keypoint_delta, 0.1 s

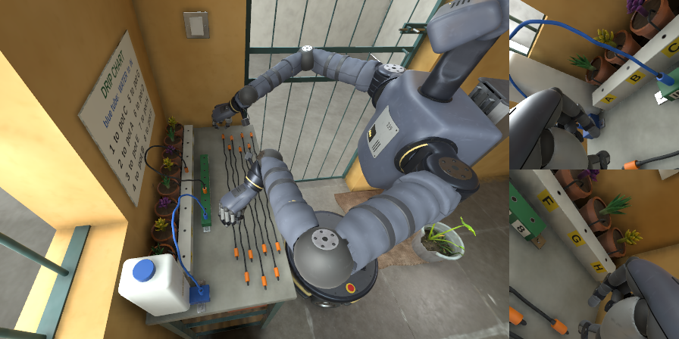R -111 654 821, -6 93 35, -99 -1 -16, 8, tips 15 30 124, 15 64 125, 6 43 74, -10 40 66, -21 39 60. L -31 628 334, 1 93 -36, 91 14 38, 8, tips 15 -30 124, 15 -63 125, 7 -43 74, -10 -40 66, -21 -40 59. Base. Camera 751, 4 75 66, 100 -6 0

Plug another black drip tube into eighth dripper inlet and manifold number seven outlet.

R503527493500487529491486528t500500500i500500500m500500500r500500499l500500500 L499536503512486468510487472t500500500i500500500m500500499l500500500 B500500500
